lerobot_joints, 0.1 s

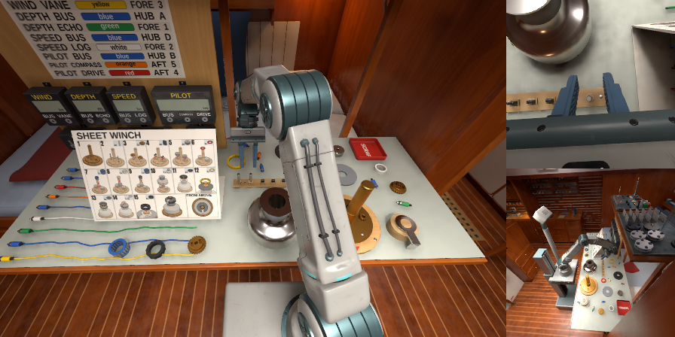R joints -18 38 -3 82 10 92 12, 502 158 133, -55 0 -84, -1 100 0, 30. Torso joints 556. Base. Head -1 47. Camera 3 149 647, 68 -1 -73, -1 -100 0
{"j1.pos": -17.7, "j2.pos": 38.0, "j3.pos": -3.0, "j4.pos": 82.0, "j5.pos": 9.7, "j6.pos": 92.5, "j7.pos": 11.8, "grip.pos": 28, "t1.pos": 556.0, "forward.pos": 0.0, "left.pos": 0.0, "turn_left.pos": 0.0, "pan.pos": -0.8, "tilt.pos": 47.2}

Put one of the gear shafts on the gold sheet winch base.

{"j1.pos": -16.4, "j2.pos": 43.6, "j3.pos": -2.9, "j4.pos": 78.4, "j5.pos": 9.6, "j6.pos": 92.5, "j7.pos": 10.5, "grip.pos": 28, "t1.pos": 556.1, "forward.pos": -0.1, "left.pos": 0.0, "turn_left.pos": 0.0, "pan.pos": -0.8, "tilt.pos": 47.2}
